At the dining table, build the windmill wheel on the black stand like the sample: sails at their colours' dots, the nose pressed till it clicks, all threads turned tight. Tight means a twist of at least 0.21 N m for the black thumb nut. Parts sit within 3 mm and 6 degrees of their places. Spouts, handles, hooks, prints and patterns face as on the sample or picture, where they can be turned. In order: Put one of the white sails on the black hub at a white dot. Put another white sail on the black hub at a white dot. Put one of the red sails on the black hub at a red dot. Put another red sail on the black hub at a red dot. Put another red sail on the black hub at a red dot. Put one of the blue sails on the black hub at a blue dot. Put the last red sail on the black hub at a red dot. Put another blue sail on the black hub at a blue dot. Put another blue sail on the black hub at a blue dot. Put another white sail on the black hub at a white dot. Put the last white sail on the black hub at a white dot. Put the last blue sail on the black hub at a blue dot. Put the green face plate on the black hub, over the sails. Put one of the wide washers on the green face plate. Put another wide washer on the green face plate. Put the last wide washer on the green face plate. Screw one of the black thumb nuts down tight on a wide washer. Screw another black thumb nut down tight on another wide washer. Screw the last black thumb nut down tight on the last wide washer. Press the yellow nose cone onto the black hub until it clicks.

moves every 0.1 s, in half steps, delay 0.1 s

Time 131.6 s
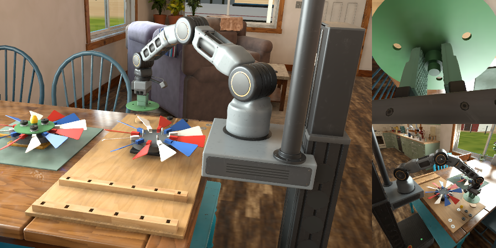C521 R460631631500600500482500402021e509538576

R536500376
R536500374
R535500372
R535500372
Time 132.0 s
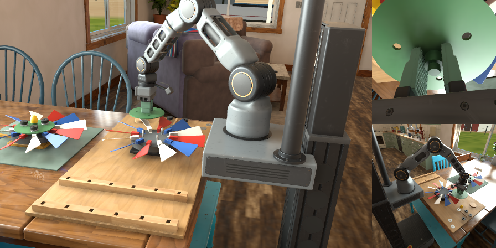C521 R468630605500600501481501402021e513521563

R536500374
R534502381
R528508406
R518512435
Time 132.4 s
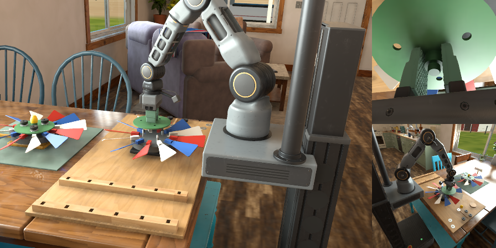C521 R476630578500600501481501402021e516511550

R508512466
R503508489
hold
hold
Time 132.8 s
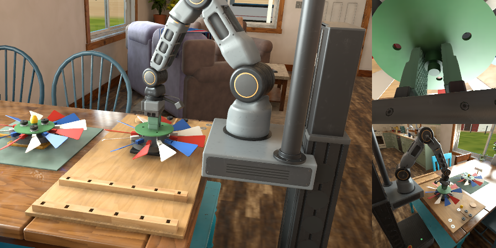C521 R478632569500600500481500402021e515510547

hold
R498500501
R500502500
R500504500
R500506500
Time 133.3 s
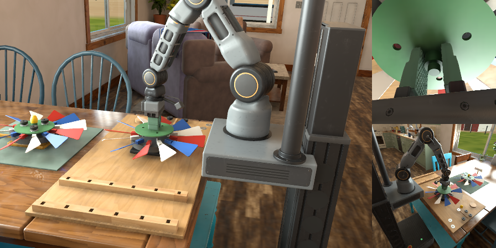C521 R478633569500600500481500402021e515510547

R500510500
R500510500
R500510500
R500510500
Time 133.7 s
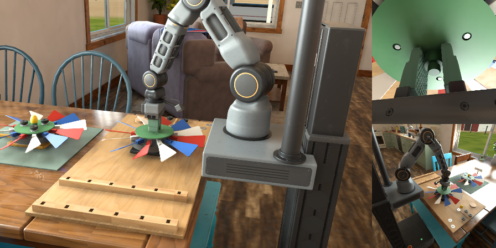C521 R478635569501600500481500402021e514511548

R500510500
R500510500
R500508500
hold
